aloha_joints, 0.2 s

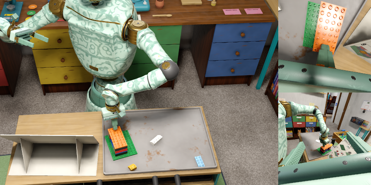R joints 56 42 -18 117 -78 80 -79, 416 -114 475, -7 99 -11, 91 11 39, 110. L joints 101 59 -118 119 91 -84 -43, 435 301 112, 13 14 -98, 73 -68 0, 0. Torso joints 281. Base. Camera 1378 903 1490, -63 -31 -71, -47 88 2
[1.771, 1.034, -2.053, 2.076, 1.585, -1.460, -0.747, 0.00, 0.984, 0.732, -0.313, 2.038, -1.363, 1.392, -1.384, 1.00, 0.281, 0.000, 0.000, 0.000]

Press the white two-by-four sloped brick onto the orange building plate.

[1.776, 1.033, -2.055, 2.083, 1.582, -1.472, -0.725, 0.36, 0.983, 0.733, -0.313, 2.038, -1.363, 1.392, -1.384, 1.00, 0.281, 0.000, 0.000, 0.000]
